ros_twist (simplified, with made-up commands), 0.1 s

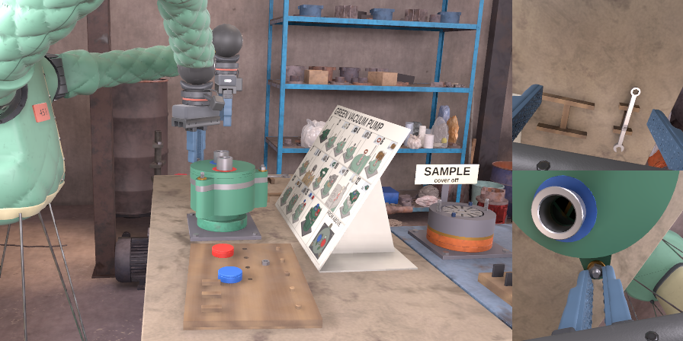R 514 -115 147, 0 0 -100, -70 -71 0, 12. L 593 121 206, 0 0 -100, -6 100 0, 110. Camera 508 -1324 389, 12 97 -22, 99 -11 3

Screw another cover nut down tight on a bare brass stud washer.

right_twist: {linear: {x: 0.014, y: 0.000, z: 0.000}, angular: {x: -0.01, y: 0.00, z: -2.08}}
right_gripper: {position: 0.007}
left_twist: {linear: {x: 0.000, y: 0.001, z: 0.000}, angular: {x: 0.00, y: 0.00, z: 0.00}}
left_gripper: {position: 0.110}
